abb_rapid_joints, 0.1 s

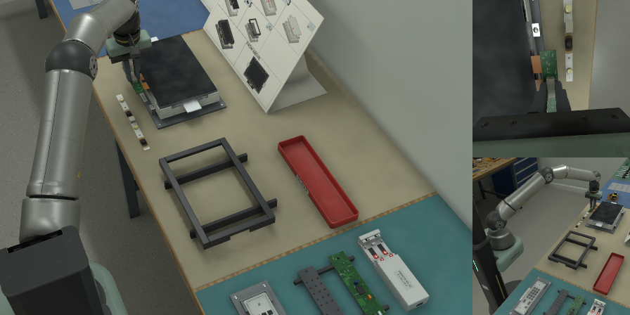R joints 28 57 -7 55 7 69 -34, 630 -352 77, 0 1 -100, 0 100 1, 12. Torso joints 426. Base. Camera -701 -29 1220, 61 -29 -74, -43 -90 0
MoveAbsJ [27.8,56.6,-6.9,54.7,6.5,69.1,-33.7], vmax, fine, tool0;
g_MoveTo 12.2;
Set_torso [425.6];
Set_base [0.0,0.0,0.0];

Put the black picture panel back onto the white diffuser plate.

MoveAbsJ [27.7,57.0,-7.0,55.4,6.4,67.8,-33.7], vmax, fine, tool0;
g_MoveTo 0.1;
Set_base [0.1,0.0,0.0];
